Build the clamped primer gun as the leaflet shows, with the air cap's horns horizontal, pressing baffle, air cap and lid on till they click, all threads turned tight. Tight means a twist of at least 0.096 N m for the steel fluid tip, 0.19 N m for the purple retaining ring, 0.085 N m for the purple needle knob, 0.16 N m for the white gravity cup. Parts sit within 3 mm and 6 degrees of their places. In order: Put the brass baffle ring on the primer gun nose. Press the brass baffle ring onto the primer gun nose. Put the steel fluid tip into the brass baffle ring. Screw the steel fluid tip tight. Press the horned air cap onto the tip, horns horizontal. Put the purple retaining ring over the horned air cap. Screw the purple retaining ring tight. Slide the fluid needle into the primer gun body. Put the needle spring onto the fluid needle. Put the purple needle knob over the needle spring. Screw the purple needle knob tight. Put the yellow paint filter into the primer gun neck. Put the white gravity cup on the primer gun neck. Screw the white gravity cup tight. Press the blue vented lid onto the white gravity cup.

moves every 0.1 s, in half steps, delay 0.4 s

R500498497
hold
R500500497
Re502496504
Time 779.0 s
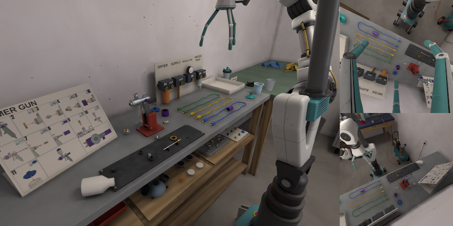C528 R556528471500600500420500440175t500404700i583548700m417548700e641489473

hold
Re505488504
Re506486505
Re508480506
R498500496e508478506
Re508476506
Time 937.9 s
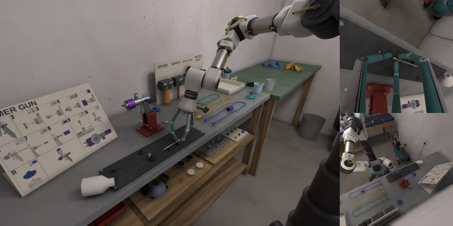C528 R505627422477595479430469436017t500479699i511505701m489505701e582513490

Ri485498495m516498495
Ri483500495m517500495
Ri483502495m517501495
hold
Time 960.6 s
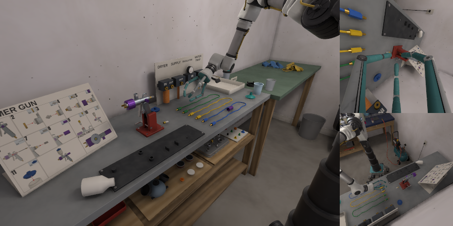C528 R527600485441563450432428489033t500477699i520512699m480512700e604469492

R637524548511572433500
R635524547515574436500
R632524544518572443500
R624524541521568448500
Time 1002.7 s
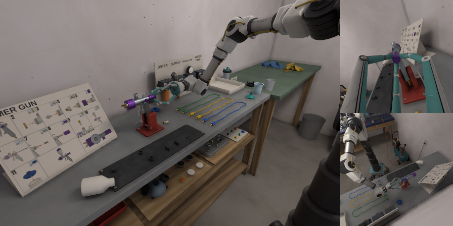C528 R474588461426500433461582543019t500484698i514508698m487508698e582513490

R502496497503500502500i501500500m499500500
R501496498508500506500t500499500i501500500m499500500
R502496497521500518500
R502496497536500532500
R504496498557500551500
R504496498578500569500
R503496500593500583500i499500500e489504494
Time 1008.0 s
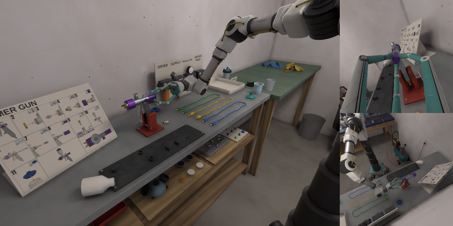C528 R474587461426500433462582542018t500484698i513506699m486509698e582513490

hold
hold
Rt500511496i482494493m516488493
Rt500503499i495498498m505496498
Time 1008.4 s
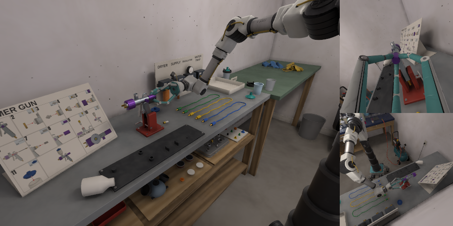C528 R474587462426500433462583542018t500484698i512507699m486509698e582513490

Rt500499500i501500500m499500500
Rt500499500i501501500m499501500
R504496498502500501500t500499500
R505496496508500506500
R505498496515500514500
R505498496531500528500
R505498496547500543500
R504496498570500563500
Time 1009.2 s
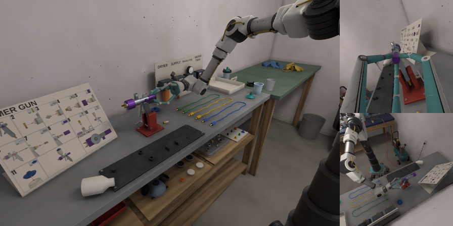C528 R474587461426500433461582543023t500482698i515508699m484511699e582513490

R504496498587500578500
R504496498598500586500
R504496498603500590500i499497499
R502496497605500594500i498497499
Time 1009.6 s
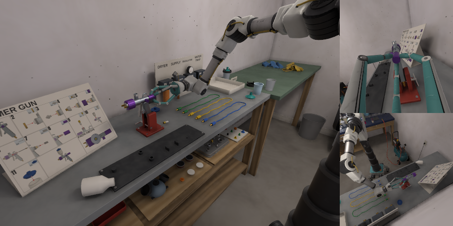C528 R474588461426500433447560559024t500482698i515509699m484510699e582513490

R504496498605500594500t500501500i498497499
R502496497605500594500
R504496498606500592500i498497499
R504496498606500592500
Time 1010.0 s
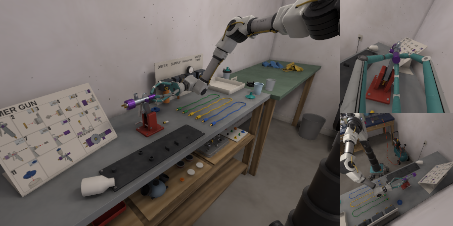C528 R474587461426500433433492574024t500481698i515509699m484510699e582513490

R504498498606500592500
R504498498605500594500
R501498498597500588500
R502498497570500563500t500502499
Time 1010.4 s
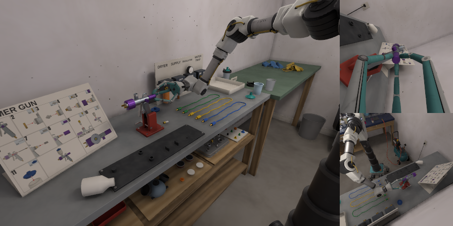C528 R475587461426500433456424548023t500482698i514508699m484510699e583513491

hold
hold
R503496500
hold
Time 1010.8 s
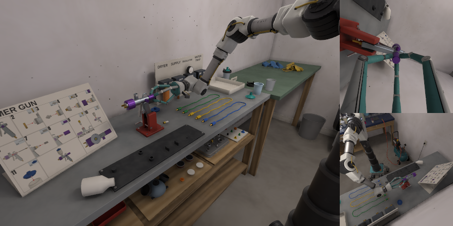C528 R475587461426500433500400501023t500482698i514508699m484510699e583514490

Ri498497499
Rt500502500
Rt500496502i501500501m501498501
R501496498494500495500t500495502i502501501m502498501
R501496498487500488500m503498501
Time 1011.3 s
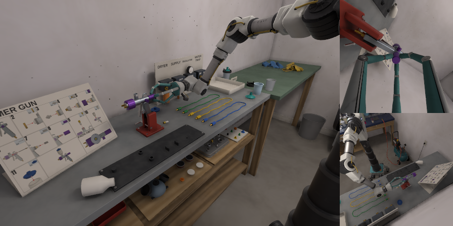C528 R475587461426500433506400494023t500482698i514508698m484510699e583514491

R502498497470500473500m504497500
R502498497453500457500t500506499i493497498m506496498
R504498498431500438500t500514496i483491494m515490493
R504498498413500422500t500520493i475486489m524485488e486506495
R504498498402500414500t500517493i475486489m525484488
R504496498397500410500t500516494
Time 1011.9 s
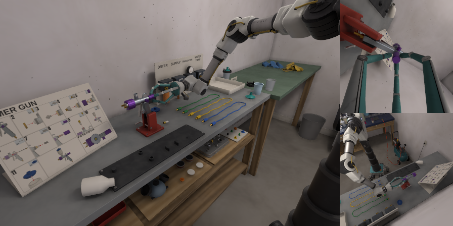C528 R474587461426500433497400503025t500477700i516509699m486509700e583514491

R504496498397500407500t500515495i475487489
R504496498395500406500
R504496498395500406500
R504496498395500406500
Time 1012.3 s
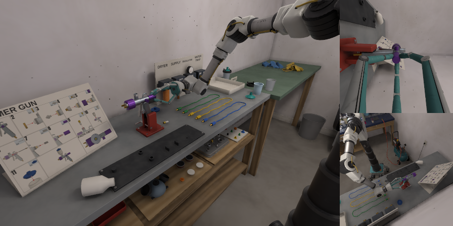C528 R474587461426500433458422546018t500484697i514507699m488509699e582513490

R504496498394500408500
R505496496394500408500
R505496496396500409500
R504496498402500414500i474488489
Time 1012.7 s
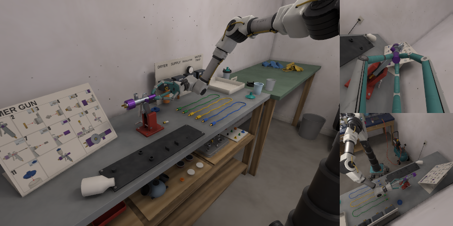C528 R474587461426500433433487573018t500484698i514507699m488509699e582513490

R504496498431500438500
hold
R504494498485500486500
Rt500513496i476490490m521485490
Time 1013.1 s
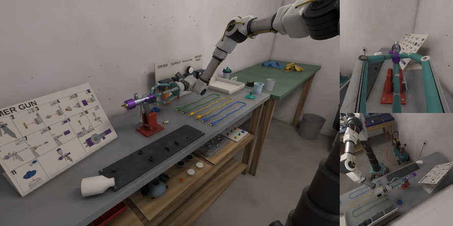C528 R474588461426500433446560559018t500484698i514507699m488509699e582513490

Rt500515495i474488488m523483488
Rt500512497i477490491m520486491
hold
Rt500506498i489495496m510493496
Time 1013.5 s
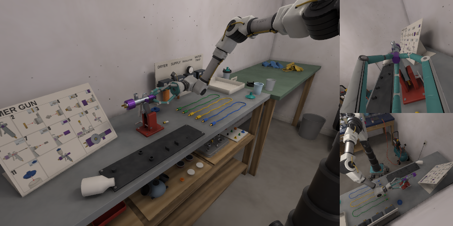C528 R474588461426500433461582543018t500484698i514507699m488509699e582513490

Rt500500499i501500500m501500500
Rt500499500m499501500
Rt500498500i501501500m499501500
R504496498
hold
R504496498503500502500t500501500
R504496498508500509500t500502500
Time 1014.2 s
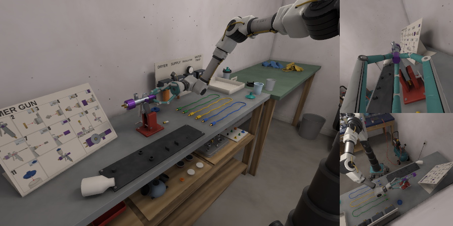C528 R474587461426500433462582543024t500481698i515509699m485511700e582513490

R504496498523500520500
R504498498539500535500
R502496497560500553500i500499500m500499500
R502496497580500570500m501499499
R502496497593500583500
R504498498600500590500t500501499
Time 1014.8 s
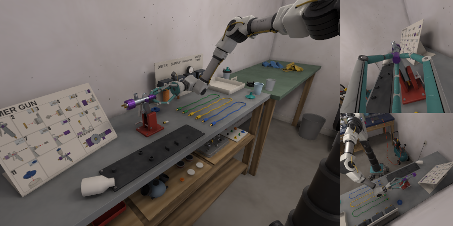C528 R474587461426500433457576548023t500483698i515510699m485511700e582513490

R503496500603500593500t500501500
R503498500605500594500t500501500
R503496500605500594500m502500500
R504496498605500594500e489506494
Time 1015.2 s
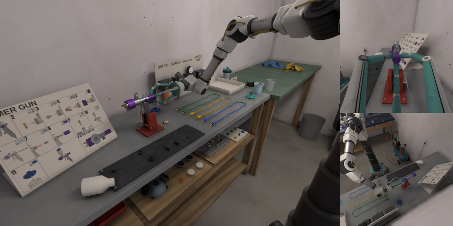C528 R474587461426500433436529571023t500483698i516509699m485510699e583513491

R504496498606500592500
R502496497605500594500
R502496497605500594500t500502499
R504496498605500594500
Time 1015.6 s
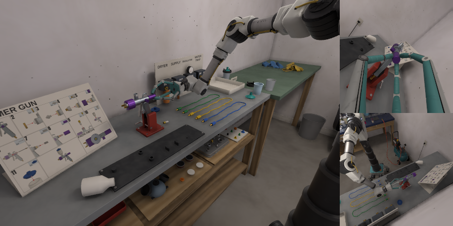C528 R474587461426500433440454566023t500482698i516509699m485510699e583514490

R503496500586500575500m502500499
R503496500554500548500
R503496500526500522500m503499499
hold
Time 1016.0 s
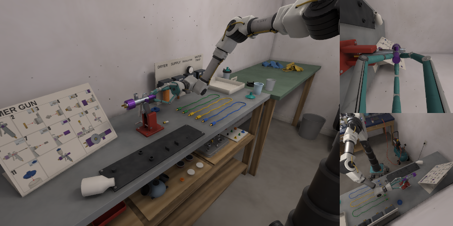C528 R474587461426500433479405524023t500483698i516509699m485510699e582513490

hold
hold
R504494498495500496500t500500501i496498499m504496499
R504494498488500489500t500506499i487493496m512491496
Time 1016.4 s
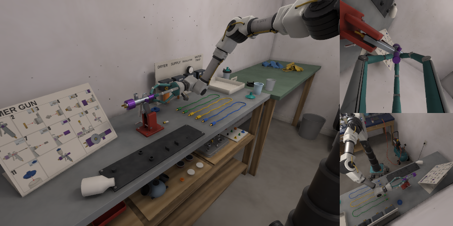C528 R474588461426500433506400494023t500483698i516509699m485510699e582513490

R502496497471500476500t500514495i478488491m521487491
R502496497453500459500t500518493i476487489m524486489
R502498497433500439500i477488490
R504496498415500423500m522486490
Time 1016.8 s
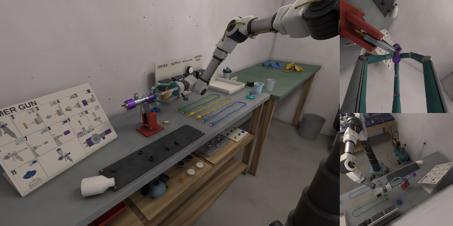C528 R474587461426500433504400496021t500482698i515508699m486509699e582513490

R504496498404500415500t500513496i481490492m518487492
R504496498397500410500t500510497i485493494m514489494
R504496498397500407500
R504496498395500406500
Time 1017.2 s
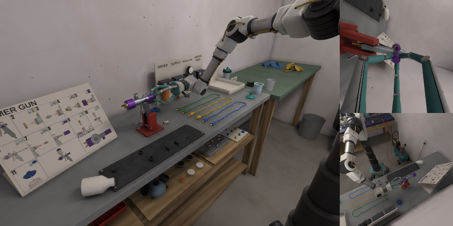C528 R474587461426500433476407527018t500484697i514507698m487509698e582513490

R505496496395500406500
R505496496395500406500
R505496496394500408500t500511497i483492494m515488494
R504496498394500408500t500513495i479491492m517485492
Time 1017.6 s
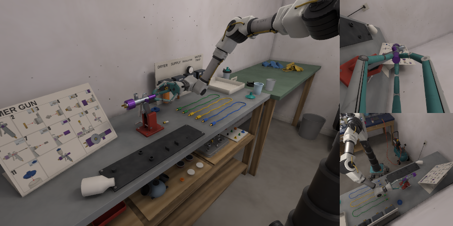C528 R474587461426500433439457567019t500484698i514507699m487509698e583513490

R504494498394500408500t500515495i476491491m518482491
R504494498401500413500t500516495i473493490m517480491e489504494
R504494498428500436500i472495490m515478491
R504496498459500461500t500516494i473498490m514475490
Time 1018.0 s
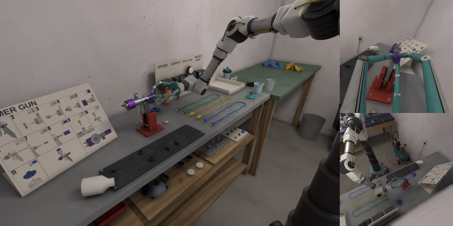C528 R474588461426500433436533570019t500484697i516504699m490511698e583514490

Ri473501491m513472490
R504496498502500501500i473503491m511470490
Ri473504492m510468490
Ri472505492m510467490
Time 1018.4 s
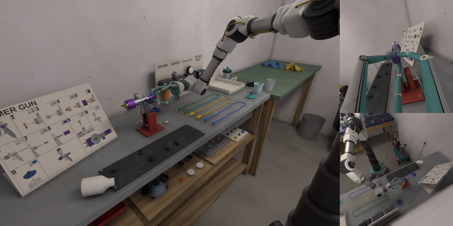C528 R474587461426500433459579545018t500485697i515500698m492515698e582513490

Ri472506491
Ri472507491m511467489
Rt501514495i477502492m514474490
Rt500506498i490500498m505487497
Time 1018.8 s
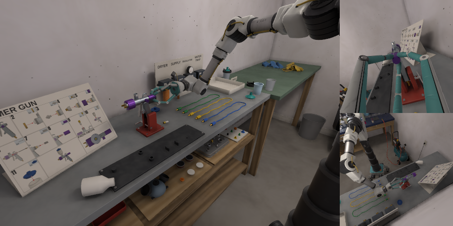C528 R474587461426500433459579545018t500485697i514500698m492514698e582513490

Rt500499500i501500500m499500500
Rt500499500i501501500
Rt500498500i501502500m498500500
Rt500498500i501502500m497500500
Rt500496500i502503500m496501500
Rt500495501i505509500m490499500
Rt500496502i504509501m491498501
Rt500497502i503507501m493497501
Rt500498501i501503501m497498501
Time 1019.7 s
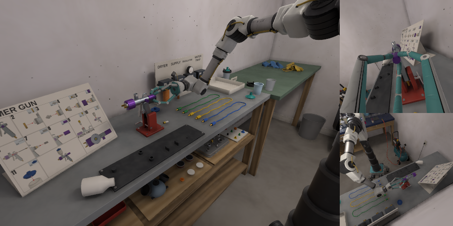C528 R474587461426500433459579545024t500482697i518501698m489516698e582513490

hold
Ri500501500m499499500
Ri500501500
hold
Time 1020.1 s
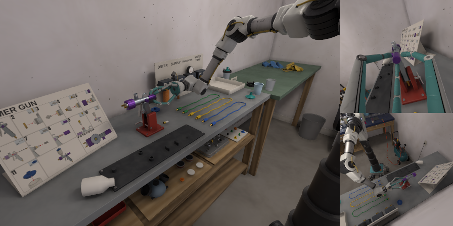C528 R474587461426500433459579545036t500476699i522511699m479514699e582513490

hold
R522496514505500504500
R538494529514498508500
R545490534540496523500
R538486526568492536500
R530484517591490549500
R526486512605488557500
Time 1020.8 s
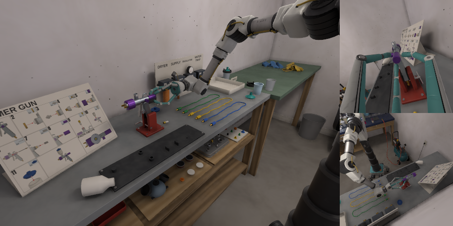C528 R476587463426500433457577547037t500476699i522512699m479513699e583512491

R521490508610484560500
R518496506611478561500
R513504502611470561500
R509510502610464560500
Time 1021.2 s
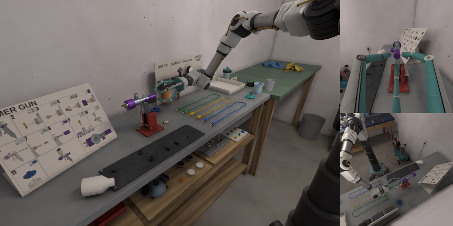C528 R482586467428512432441540570037t500476699i522512699m478513699e589505494

R504514501608456559500
R503516500605450557500
R503518500603444555500
R503518500602440554500e503504502
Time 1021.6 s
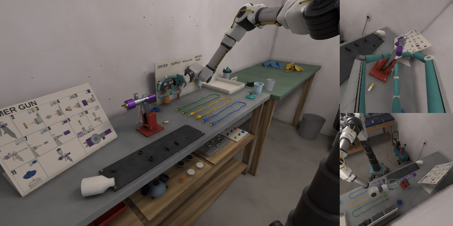C528 R484588468430529435429473565037t500476699i522512699m478513699e595499495

R503518500602438554500
R504518498600438553500
R505518496599434552500
R505518496597430551500
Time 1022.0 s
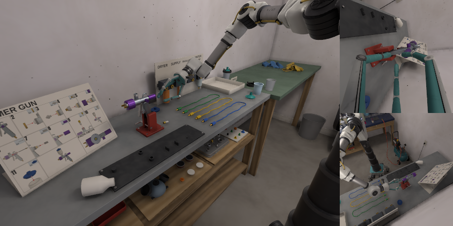C528 R485593469437545437434426513037t500476699i522512699m478513699e597497496

R504516498591422549500
R503518500587416543500
R501518498583410540500
R501520498582408537500
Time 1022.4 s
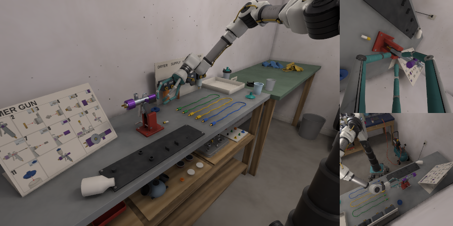C528 R485597469443560445465421450037t500476699i522512699m478513699e599496496

R504520498582406534500
R505520496580406533500
R505520496579402532500
R505522496576398529500
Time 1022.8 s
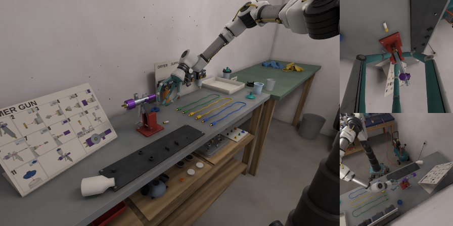C528 R486601470452572451516452414037t500476699i522512699m478513699e596497496

R503522500569394525500
R501522498561390519500
R501520498558386513500
R501520498554386511500
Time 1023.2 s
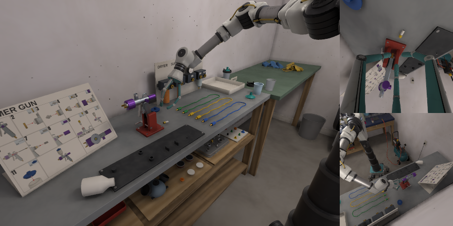C528 R487606470461584462566497425037t500476699i522512699m478513699e593498495

R502520497553388510500
R504518495550394507500
R504516495545404507500
R502516497538418506500
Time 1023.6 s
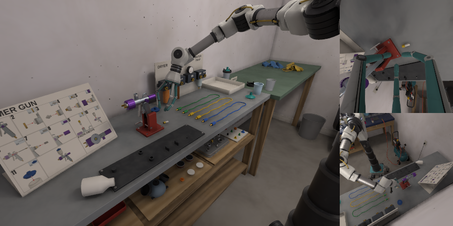C528 R487610471473592471596522481037t500476699i522512699m478513699e588502493

R501524496529440504500
R499530494518462503500
R499524494510480503500
R501514496
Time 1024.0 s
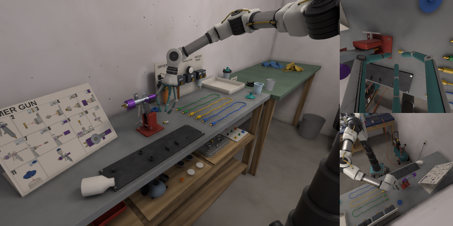C528 R488614471482597483589524540037t500476699i522512699m478513699e583505491

hold
hold
hold
R501504496t500504500i496498500m504497500
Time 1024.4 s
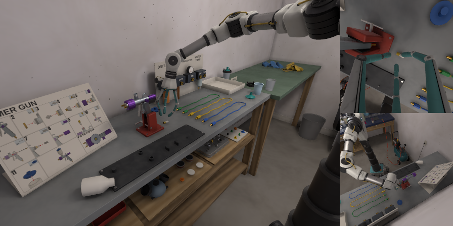C528 R487618471483598488580521556037t500476699i522512699m478513699e580507490

R498512496
R496522495t500504500i496498500
R496528495t500502499i496498499m503498499
R498532493t500507498i491495497m509495497
R498532493t500501500i498499500m502499500
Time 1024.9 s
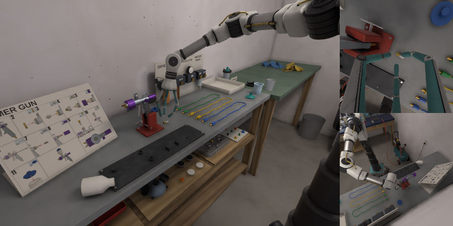C528 R487619471483598488580521557033t500478699i520511699m480511699e580508490

R499528494t500505499i494497498m506497498e480516490
R499524494t500497502i504503502m496503502e480514490
R498520493t500498501
R498516496
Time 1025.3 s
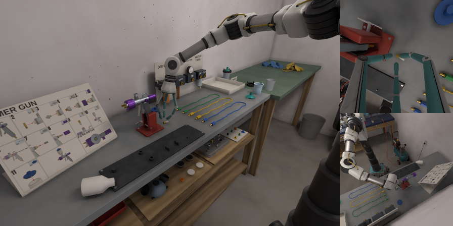C528 R486624470483598488580521556018t500484698i513507698m487507698e578510489

hold
Ri501500500
hold
hold
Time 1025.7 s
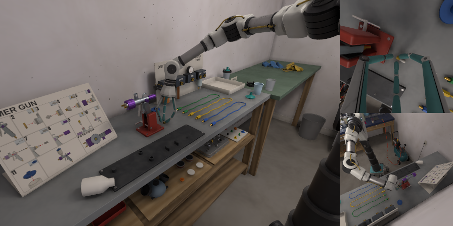C528 R486629470483598488580521556023t500482699i515509699m485509699e576512488

hold
hold
hold
R504496495
hold
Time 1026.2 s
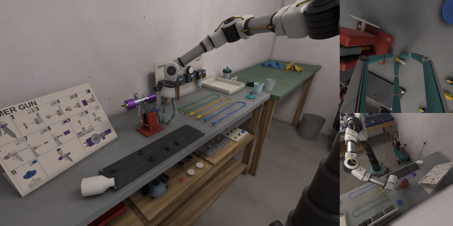C528 R485630470483598488580521556025t500481699i516509699m484510699e575512487

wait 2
Ri497498501m503498501
hold
Ri497498501m504498501
Ri495497500m505497500
Ri495497499m505497499
Ri494497499m506496499
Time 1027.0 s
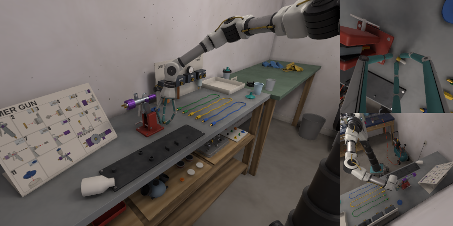C528 R485630469483598488580521556022t500481699i514508700m486508700e575512487

Ri494497499m506497499
Ri494498499m507497498
Ri493499499m509498498
Ri491500498m510499497
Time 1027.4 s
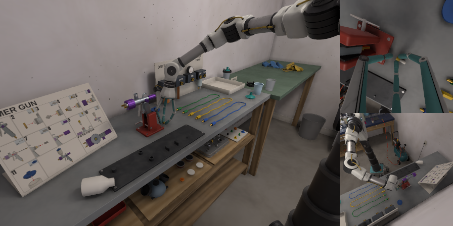C528 R485630469483598488580521556016t500481699i511505700m490505700e575512487

Ri489500497m511499496
Ri488501497m512500497
hold
hold
